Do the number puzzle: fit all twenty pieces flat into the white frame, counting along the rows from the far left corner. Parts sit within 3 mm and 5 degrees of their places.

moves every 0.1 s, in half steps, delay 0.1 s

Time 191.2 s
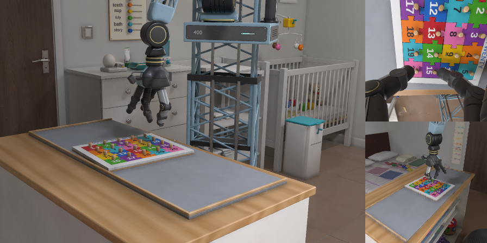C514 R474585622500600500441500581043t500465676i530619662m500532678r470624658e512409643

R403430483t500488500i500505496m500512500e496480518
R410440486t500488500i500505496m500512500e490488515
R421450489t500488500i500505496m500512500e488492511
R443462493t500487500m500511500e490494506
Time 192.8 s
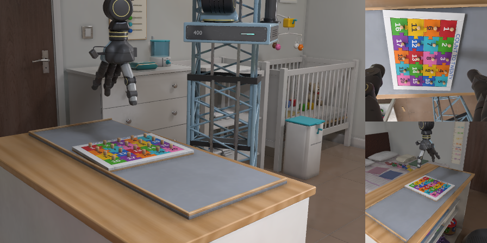C514 R448566618500600501442499582152t500411676i530623659m500590678r470625657e509404648

hold
hold
hold
hold
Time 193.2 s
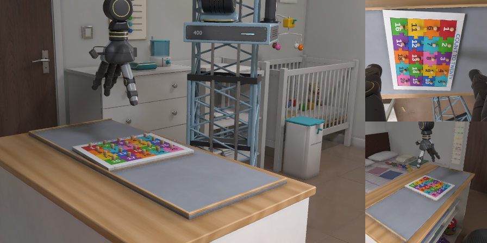C514 R448566618500600501442499582152t500407676i530623659m500591678r470625657e509404648

hold
hold
hold
hold
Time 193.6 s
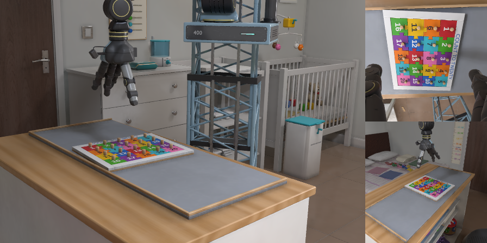C514 R448566618500600501442499582152t500407676i530623659m500591678r470625657e509404648

hold
hold
hold
hold
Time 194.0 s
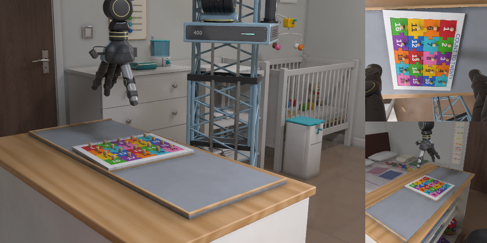C514 R448566618500600501442499582152t500407676i530623659m500591678r470625657e509404648

done
